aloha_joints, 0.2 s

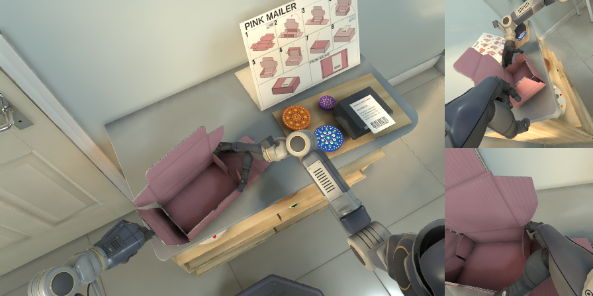R joints 33 21 -36 85 61 -69 13, 509 -52 45, -21 79 -57, 98 17 -12, 96, tips 27 -26 115, 26 122 115, 3 131 115, -12 122 112, -28 117 92. L joints 68 32 -51 104 75 -99 -65, 419 227 101, 18 -13 -97, -25 95 -17, 23, tips 15 -20 124, 15 -73 125, 6 -43 75, -10 -40 66, -21 -39 60. Torso joints 551. Base. Camera 166 83 915, 43 -17 -89, -46 -88 -6
[1.185, 0.566, -0.892, 1.818, 1.304, -1.730, -1.141, 0.24, 0.015, -0.020, 0.124, 0.015, -0.073, 0.125, 0.006, -0.043, 0.075, -0.010, -0.040, 0.066, -0.021, -0.039, 0.060, 0.573, 0.366, -0.634, 1.483, 1.066, -1.203, 0.225, 1.00, 0.027, -0.026, 0.115, 0.026, 0.122, 0.115, 0.003, 0.131, 0.115, -0.012, 0.122, 0.112, -0.028, 0.117, 0.092, 0.551, 0.000, 0.000, 0.000]

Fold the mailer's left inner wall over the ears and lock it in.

[1.094, 0.632, -0.910, 1.862, 1.248, -1.718, -1.004, 0.24, 0.015, -0.020, 0.124, 0.015, -0.073, 0.125, 0.006, -0.044, 0.074, -0.010, -0.040, 0.067, -0.020, -0.039, 0.060, 0.575, 0.353, -0.634, 1.482, 1.067, -1.188, 0.202, 1.00, 0.021, -0.021, 0.117, 0.025, 0.118, 0.117, 0.003, 0.132, 0.114, -0.012, 0.122, 0.112, -0.028, 0.118, 0.092, 0.551, 0.000, 0.000, 0.000]
